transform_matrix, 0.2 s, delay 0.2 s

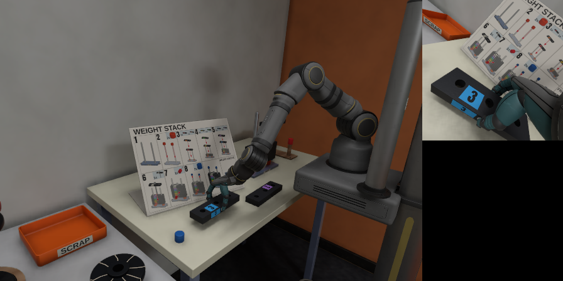R 332 412 44, 0 16 -99, 100 -8 -1, 48, tips 11 8 104, 18 68 105, 4 71 106. Base. Camera -185 1040 515, 63 -72 -30, -74 -67 5
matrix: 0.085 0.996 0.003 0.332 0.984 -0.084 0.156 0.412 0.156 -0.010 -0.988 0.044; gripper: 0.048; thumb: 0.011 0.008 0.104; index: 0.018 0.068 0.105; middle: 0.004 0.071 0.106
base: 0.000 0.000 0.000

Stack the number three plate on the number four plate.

matrix: 0.085 0.996 0.004 0.337 0.983 -0.084 0.161 0.395 0.160 -0.010 -0.987 0.075; gripper: 0.034; thumb: 0.017 0.049 0.091; index: 0.017 0.040 0.098; middle: 0.004 0.054 0.102
